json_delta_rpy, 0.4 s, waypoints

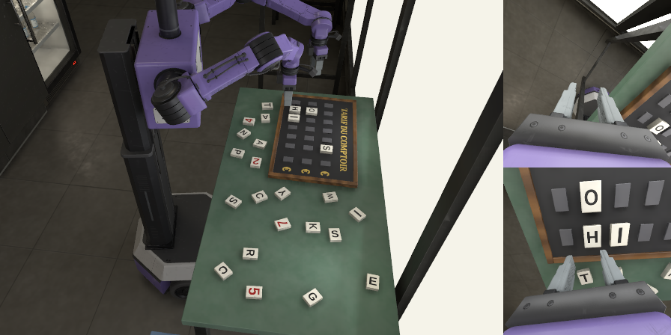R 448 126 883, 0 0 -100, -8 -100 0, 48. L 588 324 883, 0 0 -100, 20 -98 0, 41. Base. Camera 236 -1225 1896, 4 70 -72, 100 -5 1

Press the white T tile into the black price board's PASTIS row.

{"right": {"position": {"x": -68.9, "y": 23.6, "z": -16.6}, "rotation": {"roll": -0.1, "pitch": 0.2, "yaw": 5.3}}, "left": {"position": {"x": 0.2, "y": -0.1, "z": -0.2}}}
